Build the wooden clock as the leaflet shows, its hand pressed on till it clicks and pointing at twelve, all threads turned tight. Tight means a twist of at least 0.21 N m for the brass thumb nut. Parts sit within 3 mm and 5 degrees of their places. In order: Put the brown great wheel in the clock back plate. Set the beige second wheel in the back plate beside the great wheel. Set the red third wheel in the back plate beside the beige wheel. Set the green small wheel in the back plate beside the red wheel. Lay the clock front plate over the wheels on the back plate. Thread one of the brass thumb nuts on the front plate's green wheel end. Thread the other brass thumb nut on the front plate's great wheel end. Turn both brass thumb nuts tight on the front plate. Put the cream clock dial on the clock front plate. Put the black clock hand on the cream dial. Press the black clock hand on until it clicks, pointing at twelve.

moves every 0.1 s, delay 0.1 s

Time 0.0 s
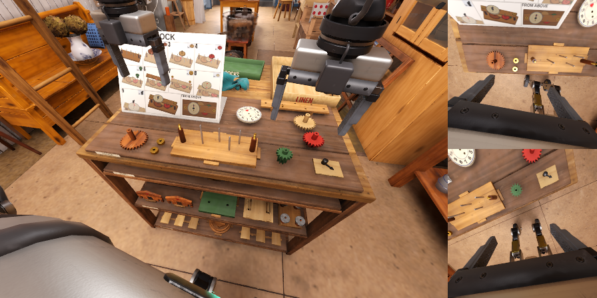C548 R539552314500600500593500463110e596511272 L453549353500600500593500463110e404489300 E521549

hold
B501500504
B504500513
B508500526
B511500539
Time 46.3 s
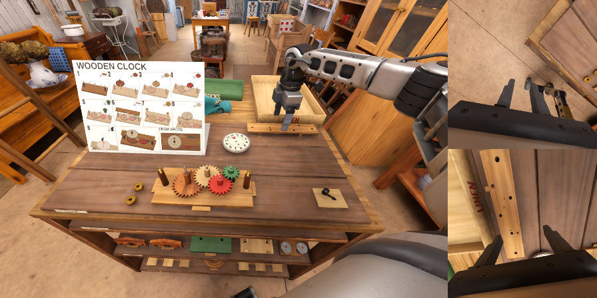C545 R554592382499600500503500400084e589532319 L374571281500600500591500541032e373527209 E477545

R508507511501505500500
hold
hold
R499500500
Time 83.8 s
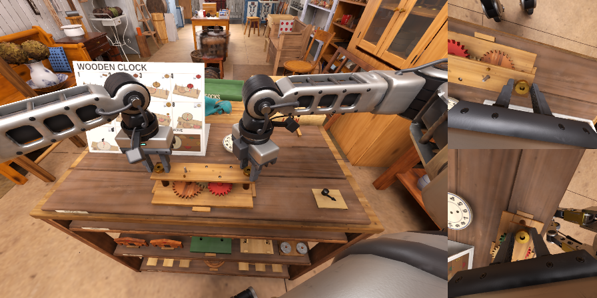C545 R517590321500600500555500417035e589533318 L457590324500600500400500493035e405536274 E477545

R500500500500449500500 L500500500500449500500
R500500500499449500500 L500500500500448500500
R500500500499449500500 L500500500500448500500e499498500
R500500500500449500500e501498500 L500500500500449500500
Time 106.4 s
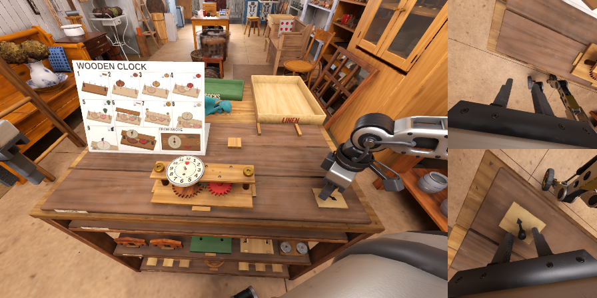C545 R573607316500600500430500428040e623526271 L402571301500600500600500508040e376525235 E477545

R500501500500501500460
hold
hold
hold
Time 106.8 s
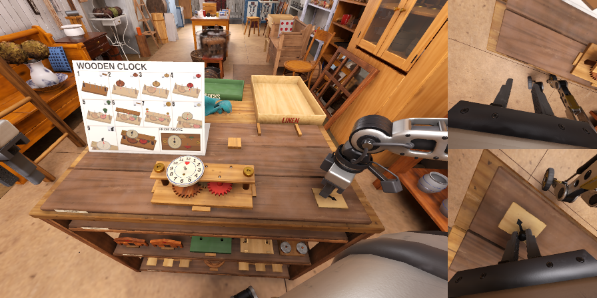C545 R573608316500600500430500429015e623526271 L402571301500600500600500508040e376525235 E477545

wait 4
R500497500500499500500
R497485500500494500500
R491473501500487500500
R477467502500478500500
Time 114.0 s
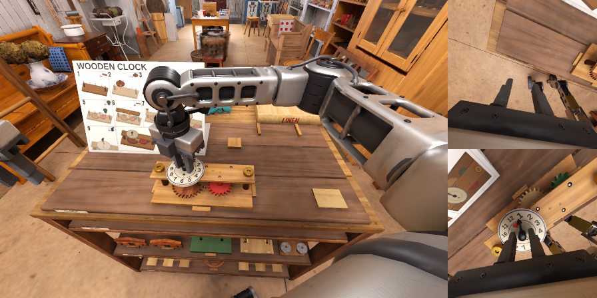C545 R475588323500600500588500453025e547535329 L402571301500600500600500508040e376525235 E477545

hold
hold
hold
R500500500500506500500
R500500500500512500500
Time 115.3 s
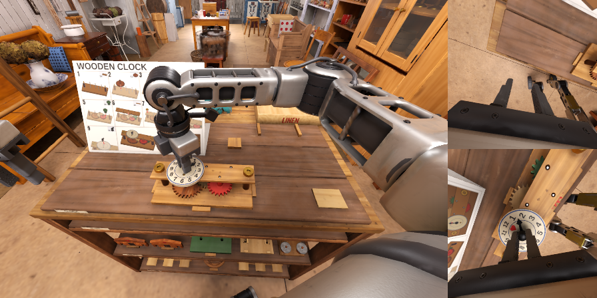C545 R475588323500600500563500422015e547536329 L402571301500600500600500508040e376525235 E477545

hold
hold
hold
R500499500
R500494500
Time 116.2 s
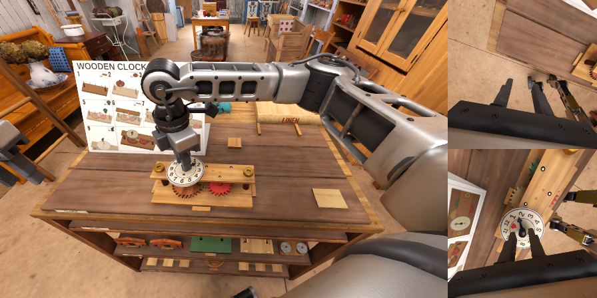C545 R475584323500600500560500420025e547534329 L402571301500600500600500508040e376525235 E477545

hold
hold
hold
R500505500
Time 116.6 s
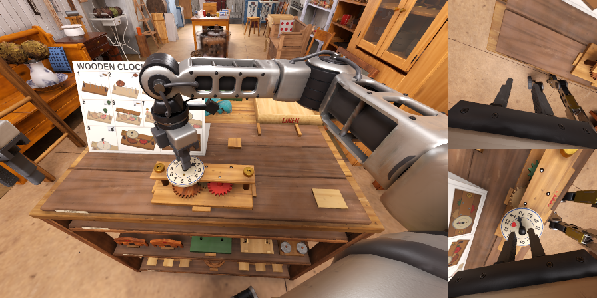C545 R475582323500600500560500420025e547533329 L402571301500600500600500508040e376525235 E477545

R500510500
R500512500
R500511500
R500507500
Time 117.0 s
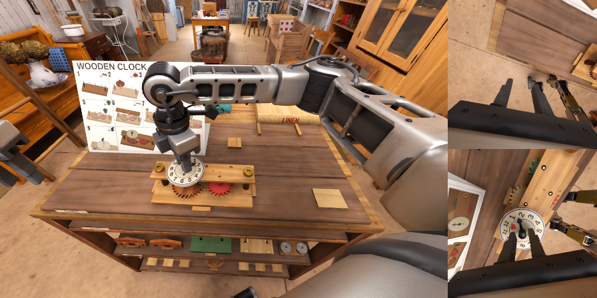C545 R475586323500600500560500420025e547535329 L402571301500600500600500508040e376525235 E477545

hold
hold
R500500500500500500475
hold
hold
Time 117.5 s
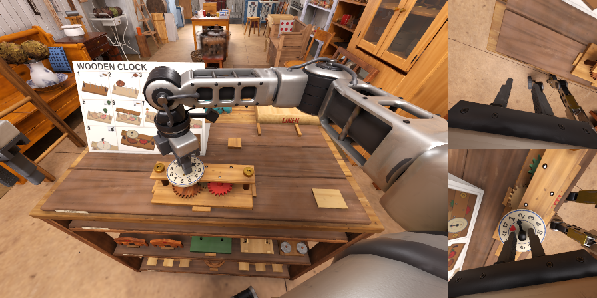C545 R475588323500600500560500420024e547536329 L402571301500600500600500508040e376525235 E477545

hold
R500500500500501500500
R500500500500506500500
R500500500500511500500
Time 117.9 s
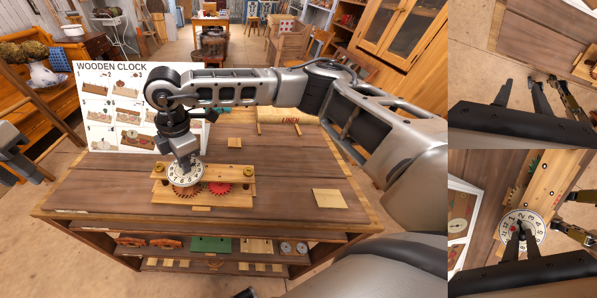C545 R475588323500600500558500419015e547536329 L402571301500600500600500508040e376525235 E477545

R500500500500512500500
R500500500500513500500
R500500500500513500500
R500500500500511500500
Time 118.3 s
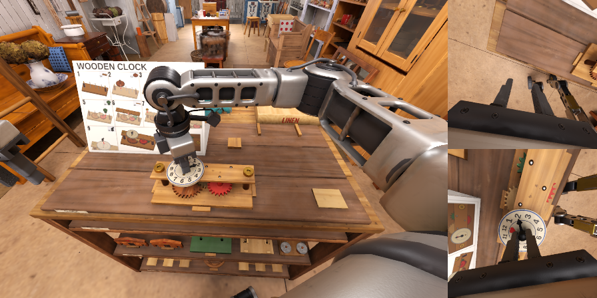C545 R475588323500600500542500409015e547536329 L402571301500600500600500508040e376525235 E477545

R500500500500507500500
R500500500500502500510
hold
hold
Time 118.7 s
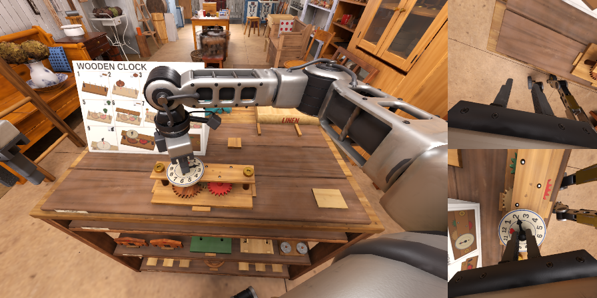C545 R475588323500600500534500406025e547537329 L402571301500600500600500508040e376525235 E477545

hold
R500499500
R500494500
R500489500
R500489500
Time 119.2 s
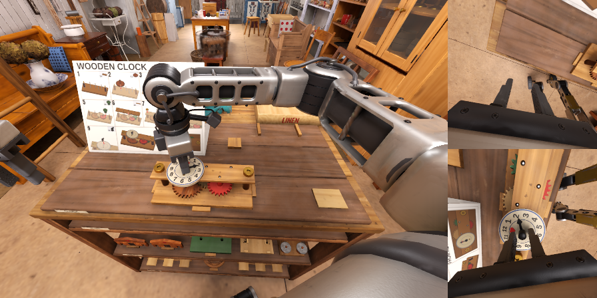C545 R475586323500600500534500406025e547536329 L402571301500600500600500508040e376525235 E477545

R500490500
hold
R500498500
hold
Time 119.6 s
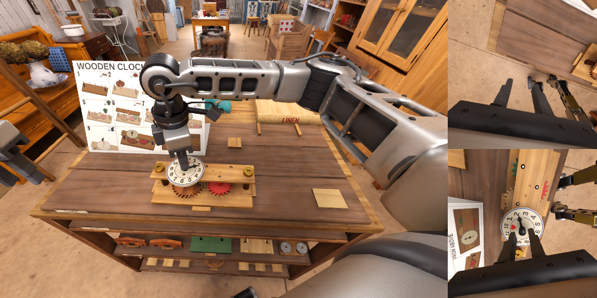C545 R475582323500600500534500406025e547534329 L402571301500600500600500508040e376525235 E477545

hold
R500500500500500500475
hold
hold
hold
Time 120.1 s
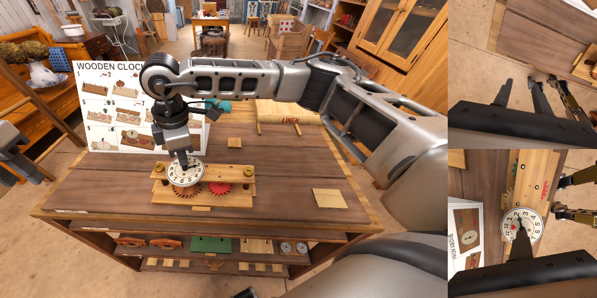C545 R475582323500600500534500406000e547534329 L402571301500600500600500508040e376525235 E477545

R500502500
R500504500
R500505500
R500505500
R500505500
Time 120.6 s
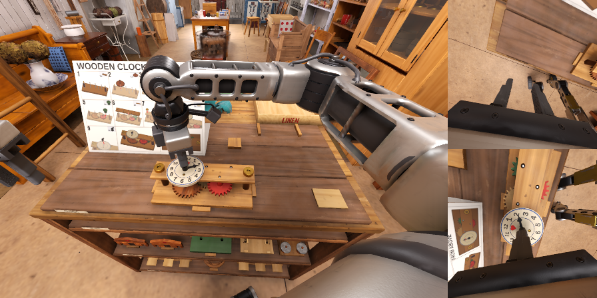C545 R475584323500600500534500406000e547535329 L402571301500600500600500508040e376525235 E477545

R500507500
R500509500
R500511500
R500512500
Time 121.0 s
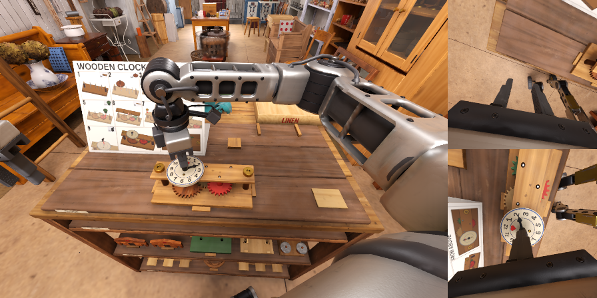C544 R475584323499600500534500406000e547535329 L402571301500600500600500508040e376525235 E477545

hold
hold
R500498500
R502484499500500499510
R512469497500500500509
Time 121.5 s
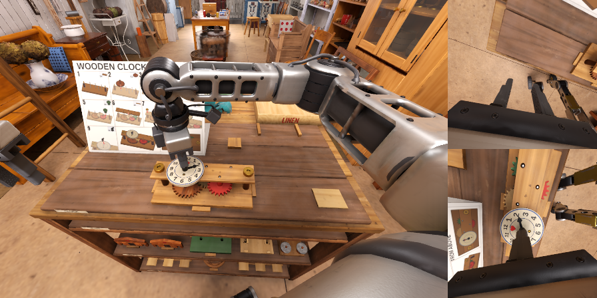C545 R475583323500600500534500406000e547535329 L402571301500600499600500508040e377525234 E477545

R525463495500500500540e523479501 Le500500500
R536468493500500500540
R543475491500500500540
R546479490500500500529
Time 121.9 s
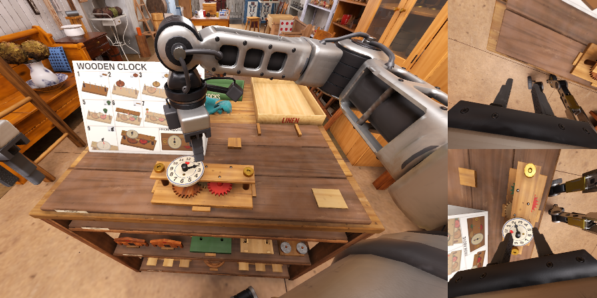C545 R487569320500600500534500406050e555527329 L402571301500600500600500508040e376526235 E477545

R545481491e543484490
R537486492e536484489
R526490494e525491491
R513495497
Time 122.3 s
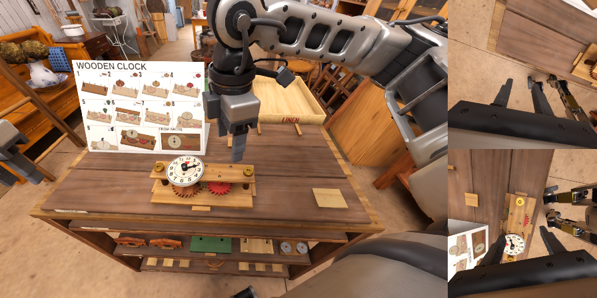C545 R505561316500600501534501406070e574522325 L402570301500600500600500508040e376526235 E477545

R504499499
hold
hold
R501504502500516496500
R502508504501532493500
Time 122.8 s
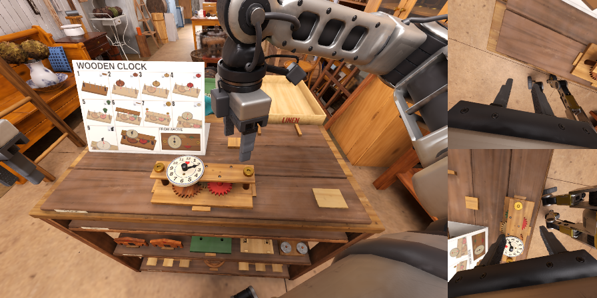C545 R507560316500600500534500406070e577521324 L402570301500600500600500508040e376525235 E477545

R501510504501539491500e489488502
R501511504499542490493e488487502
R501511503498543490500e489496503
R500511502497543491492e490502503
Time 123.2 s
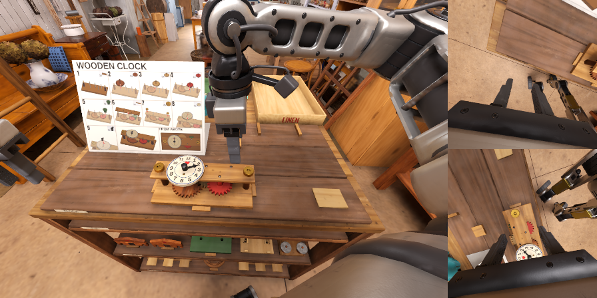C545 R508564317513599497479499402063e572517325 L402570301500600500600500508040e377525235 E477545

R499511500495543492500e494504502
R497511500494543493491e498504501 L502500501
R496511500493543494500e502506500 L512500504500501500500e501496505
R495510500491543495492e507507499 L525500508500502500500
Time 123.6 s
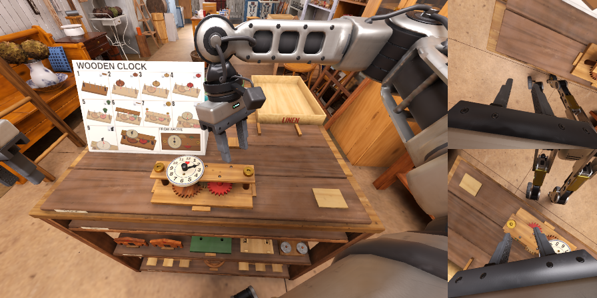C545 R507569318517596479423500436046e570518326 L402570301500600500600500508040e377525235 E477545

R494510500491543497500 L537500511500503500500
R492510500491543498491 L544500513500503500500
R490510500490543500500 L546501514500503500500
R490510501490543502491 L547501514500504500500
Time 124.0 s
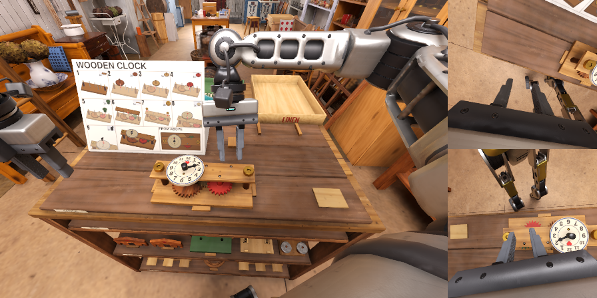C545 R504573318501591459400500497029e574522325 L417570306500600500600500504040e380524245 E477545

R489510502491543503500 L547501515501504500500
R489510503492543504492 L547502515501503499497
R488509504492542506500 L546502514500503499497
R489509505493542507495 L547503514500504500500e529495531
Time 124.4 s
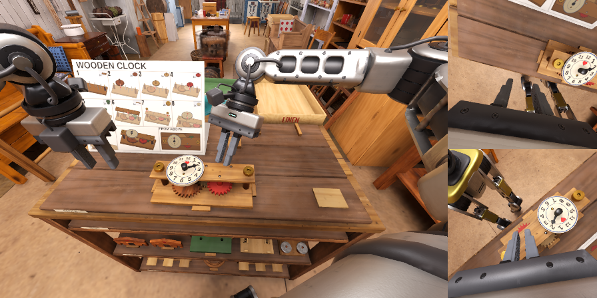C545 R499578319468584456420500560012e585527320 L438571312500600500600500499037e390524259 E477545

R489509506495543508500 L547503514500504500500
R489509507497541508495e525501482 L546504514500504500500
R489513505498527506500e510501492 L546505514501504499500
R489515502499512504500 L543507514501503499500
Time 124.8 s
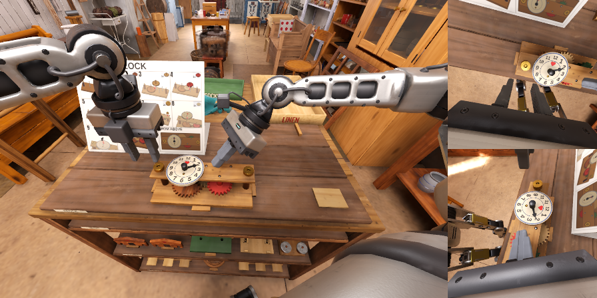C545 R494583321437576481471500596000e597530312 L459573318500600499600500493037e404523273 E477545

R493511501499504501500 L533509511500503500500
R497504501500501500500 L523510507
R499500500 L511506503
hold
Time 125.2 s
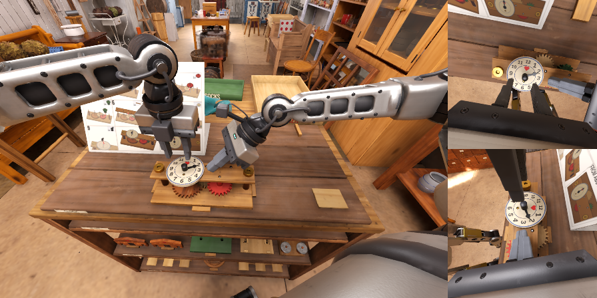C545 R491587322433573488482500598000e597531313 L474577323500600500599500489037e416524280 E477545

L500500500
hold
L500501500
R500503500 L500509500
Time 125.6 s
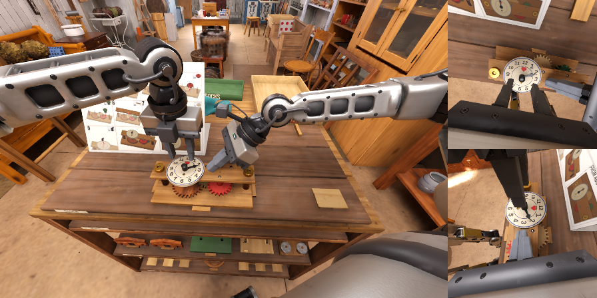C545 R491587322433573488482500598000e597531313 L475577323500600500599500489037e417525280 E477545

R500506500 L499518500
R500507500 L499521500
R499506500 L500519499500500500491
R499506500 L500514500
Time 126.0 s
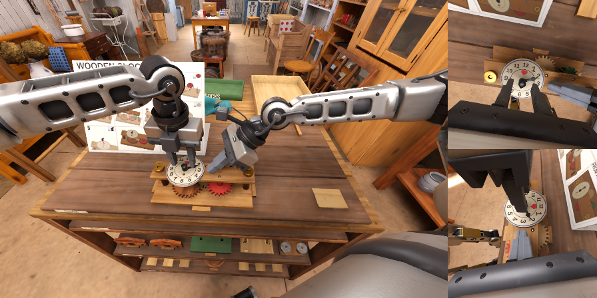C545 R491589322433573488482500598000e596532313 L475584323500600500599500489035e417528280 E477545

R499509500 L500509501
R498511500
R498512500
R498513500 L499501501500500500472
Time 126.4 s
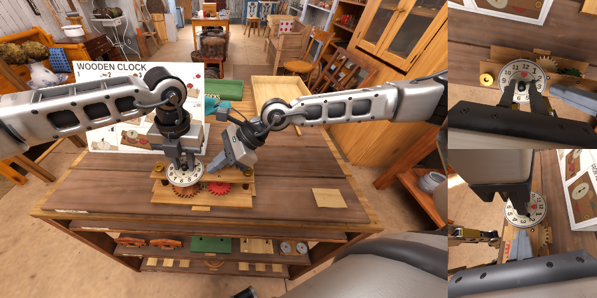C544 R491589322432572488482499598000e596532314 L475588323500600500599500489028e417530281 E477545

hold
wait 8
R499515500
R499517500
R499518500 L500499501
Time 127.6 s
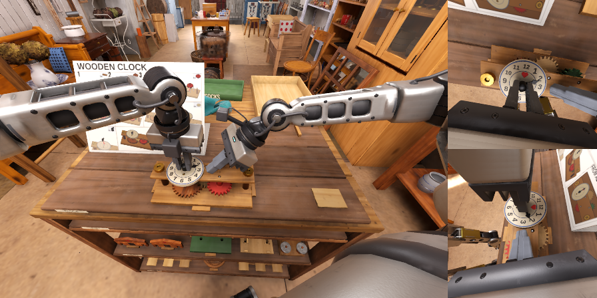C544 R491589323432572488482499598000e596533314 L475588323499600500599501489015e416530281 E477545

L500496501
L501494501
L501492501
L501490501
L501489501
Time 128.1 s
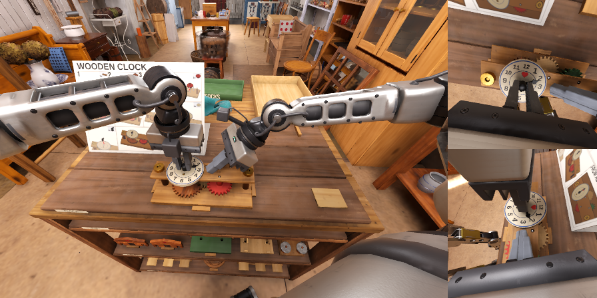C544 R491589322431572488482499598000e597533313 L475587323499600500599501489015e417530281 E477545

hold
hold
L501490502
hold
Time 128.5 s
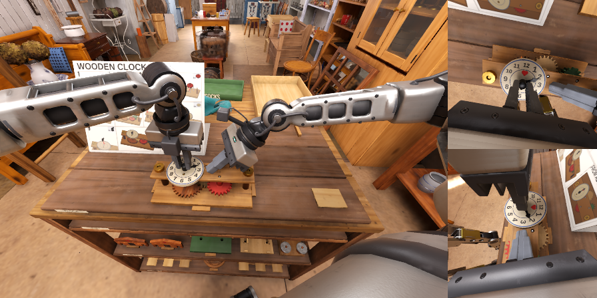C544 R491589322431572488482499598000e597533313 L475586323499600500599501489015e417529281 E477545

hold
L499504501
L498504501500501500500
L497501500502501499500
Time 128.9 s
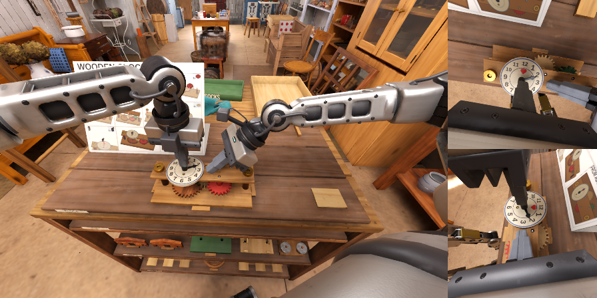C544 R490589323431572488482499598000e596533314 L475584323500600500599500488000e416528281 E477545

hold
hold
hold
R499501502500500500500
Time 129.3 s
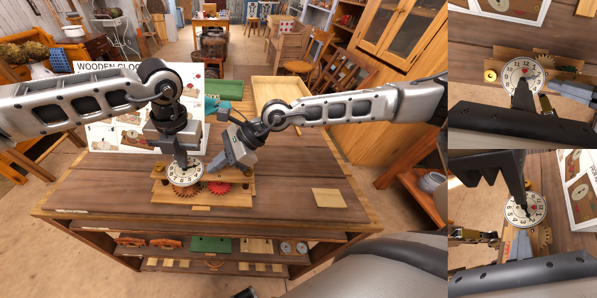C544 R491589323431572489482499598000e596533314 L474584323500600502599500488000e415528280 E477545

hold
hold
hold
hold
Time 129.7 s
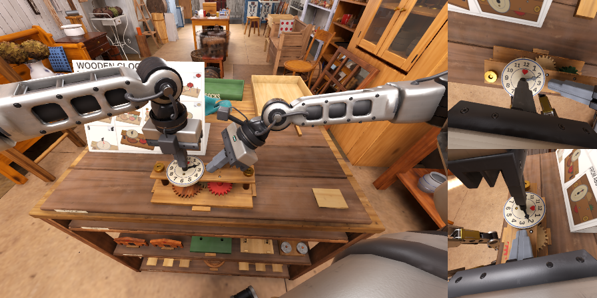C545 R490589323431571489482498598000e597533313 L475583322501600502599500488000e415528280 E477545

R501502500499500499500 L496498495505502500500
R501502499498500499500 L493496490510504499500
L491497489513505498500
L492500490515506497500
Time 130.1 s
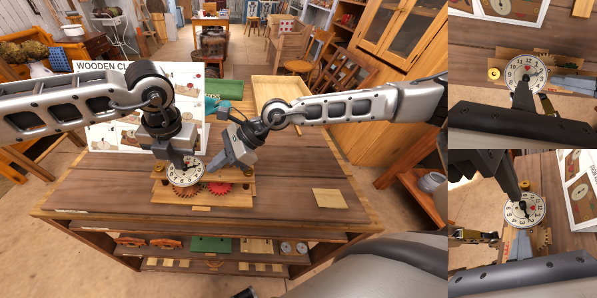C545 R491589322431571488482500598000e597533313 L473582320502599512599500484000e411527277 E477545

L492502490517507497500
L492502490517507496500
L493503490516507495500
L494504491516507495500
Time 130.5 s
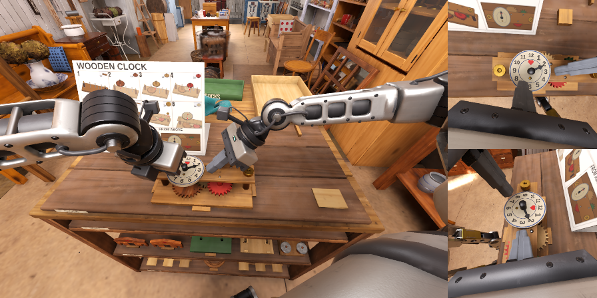C545 R491589322431571488482500598000e597533313 L469583315510593537596500473000e398529269 E477545

L494505491517507495500
L494506490517507495500
R500500498 L495507491516507494500
R500499495 L496508492516506493500
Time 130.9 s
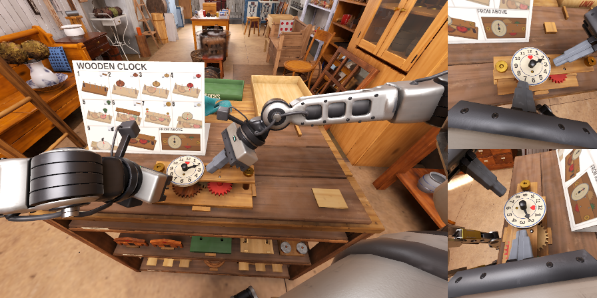C545 R491589322431571488482500598000e597533313 L466585311522579557593500463000e388535257 E477545

R500498493 L496508493516506493500
R499499493 L497509493515507493500
R499501495 L498508496512506494500
R500501497 L501506498509504495500e497523475
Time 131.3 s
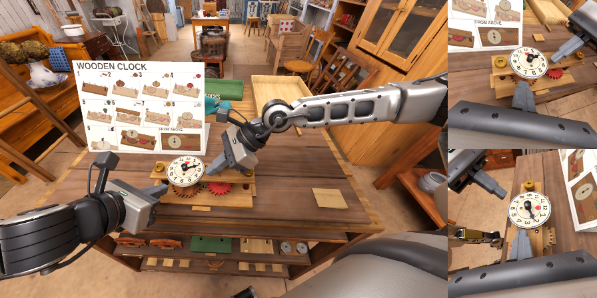C545 R490589320431572487482500598000e597532313 L465589308537561570589500454000e380544241 E477545

R500502498 L501505499507503496500e503538470
R500502498 L499505498507503497500e507545463
R500503497 L499509500507503497500e513545463
R500505498 L502514504507503496500e518542467
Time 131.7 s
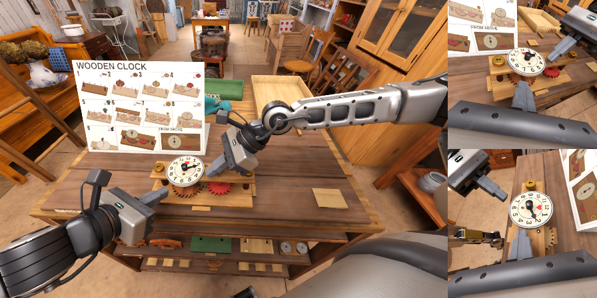C545 R490589319431572488482500598000e597532313 L465591307544551574586500449000e381559227 E477545

R500507498 L504514506506502496500e517532479
R499509499 L504509507e511517495
R499511499 L505504508
R499514499 L505501509
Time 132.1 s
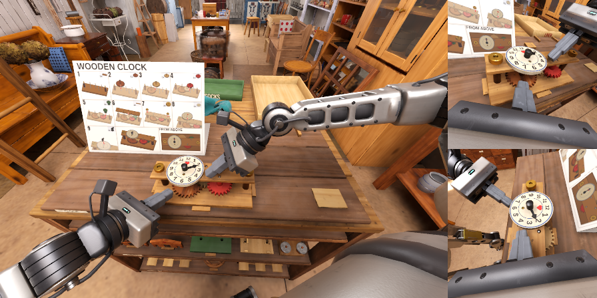C544 R490589319430571488482499598000e597533313 L467595310548544576585500447000e387572219 E477545

R499516499 L504501509
R498518498 L504501508
R498519498 L503501507
hold
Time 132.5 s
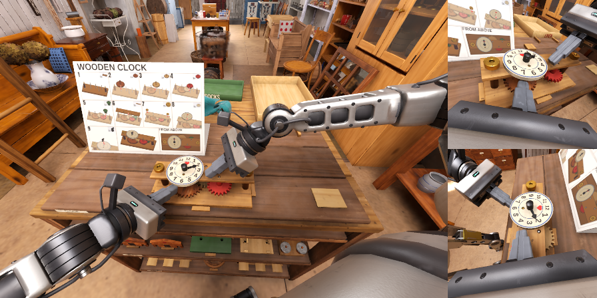C544 R490589319429570489482498598000e597533313 L469596313547544576585500447000e389574223 E477545

hold
hold
hold
hold
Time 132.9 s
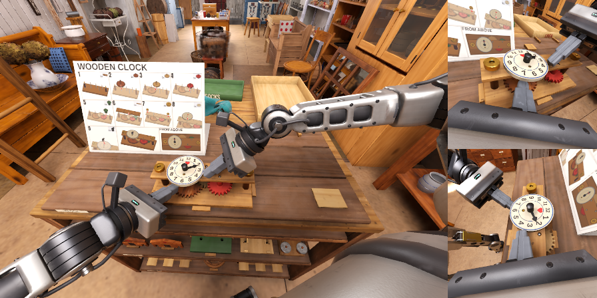C544 R489589319428569489482498598000e597534313 L469596314547544576585500447000e389575224 E477545

hold
L499501502
hold
L499501502
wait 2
L500499502
L500497502
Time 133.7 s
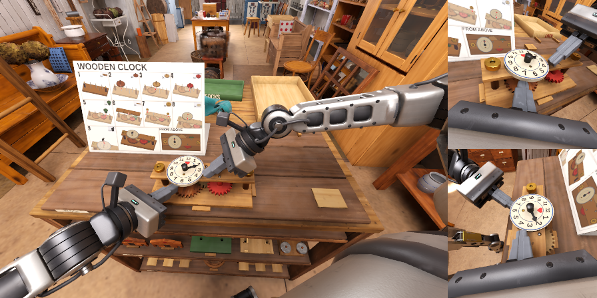C544 R489589319428569489482498598000e597534313 L469596314547544576585500447000e389574224 E477545

L500496502
L500497502
L500497502
L500497501
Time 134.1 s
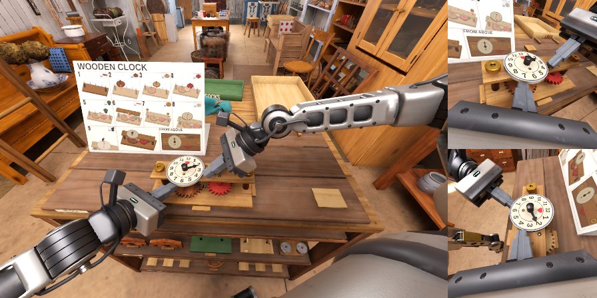C544 R489589319428569489482498598000e597534313 L469594314547544576585500447000e389574225 E477545

L500495502
L501494502
hold
hold
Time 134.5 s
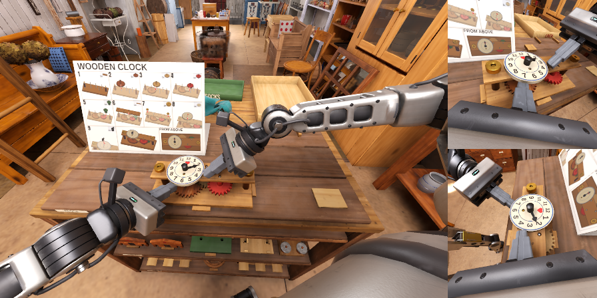C544 R489589319428569489482498598000e597534313 L469594314547545576585500447000e389573225 E477545

hold
L499501502
hold
L499503502
L499506501
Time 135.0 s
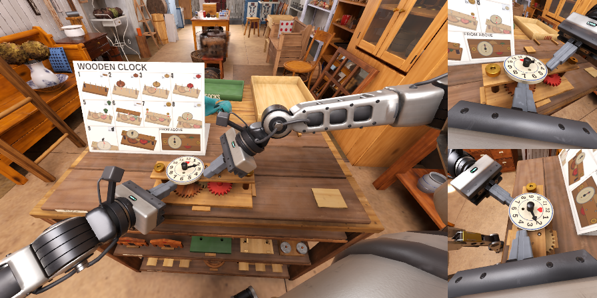C544 R489589319428569489482498598000e597534313 L469592314548544576585500447000e389573225 E477545

L500507501
L500507501
R504517499 L500506500
R504514499 L499505499
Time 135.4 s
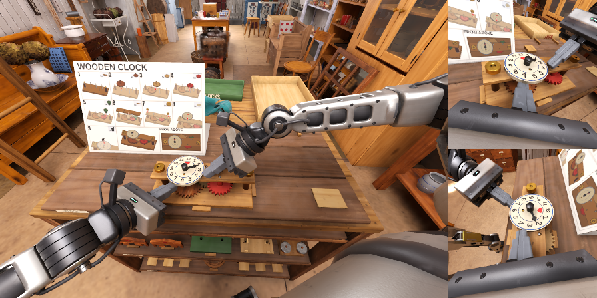C544 R489589319428569489482498598000e597534313 L469594314547544576585500447000e389574224 E477545

R504511499 L495504494
R503508499 L491502488499500501510
R502505499 L488499484497498502507
R502502500499500497510 L485497483494496503500
